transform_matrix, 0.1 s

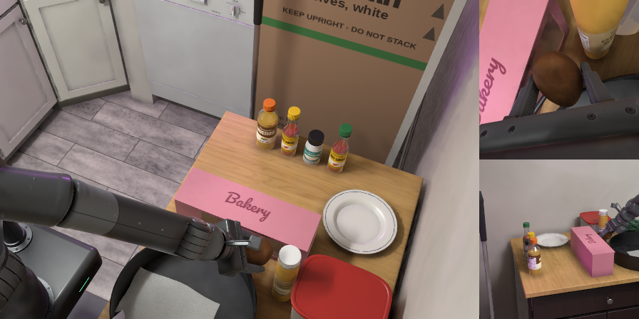R 543 297 96, 47 45 -76, 54 -83 -16, 62. Camera 696 -188 1133, -23 55 -80, 92 40 2
matrix: 0.697 0.542 0.469 0.543 0.337 -0.826 0.453 0.297 0.633 -0.157 -0.758 0.096; gripper: 0.062

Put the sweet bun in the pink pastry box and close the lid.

matrix: 0.697 0.542 0.470 0.543 0.337 -0.825 0.453 0.302 0.633 -0.157 -0.758 0.100; gripper: 0.060
